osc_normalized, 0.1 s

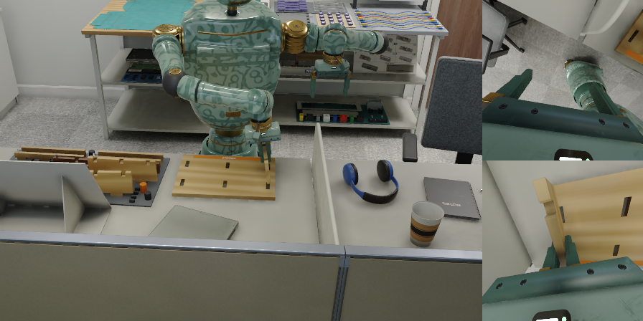R 549 64 107, 0 14 -99, -10 -99 -14, 12. L 333 327 234, 0 0 -100, 0 -100 0, 110. Base. Camera 2011 -215 1007, -84 11 -52, 13 99 1

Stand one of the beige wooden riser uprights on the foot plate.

[-0.006, 0.018, -0.014, 0.010, -0.006, -0.036, 1.00, 0.000, 0.000, 0.000, 0.000, 0.000, 0.000, -1.00, 0.000, 0.000, 0.000]
